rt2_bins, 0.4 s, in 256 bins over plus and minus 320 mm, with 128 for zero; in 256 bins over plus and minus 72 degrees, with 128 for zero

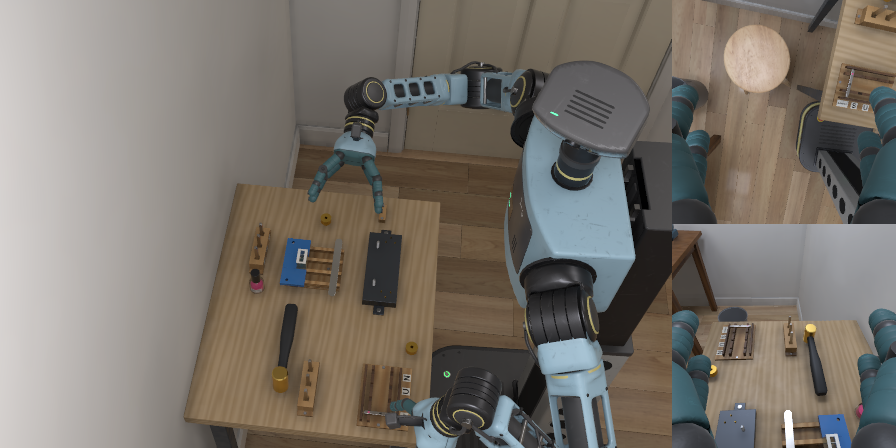R 432 -75 305, 11 95 -29, 99 -10 5, 112, tips 19 -66 131, 19 66 131, -19 66 131, -19 -66 131. L 297 409 303, 34 0 -94, 12 -99 4, 112, tips 19 66 131, 19 -66 131, -19 -66 131, -19 66 131. Base. Camera 387 876 1606, 4 -56 -82, -100 -7 0

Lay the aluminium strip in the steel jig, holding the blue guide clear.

0 128 127 128 128 128 128 0 128 128 128 128 128 128 128 128 128 128 128 128 128 127 128 128 128 128 0 128 128 128 128 128 128 128 128 128 128 128 128 139 127 128
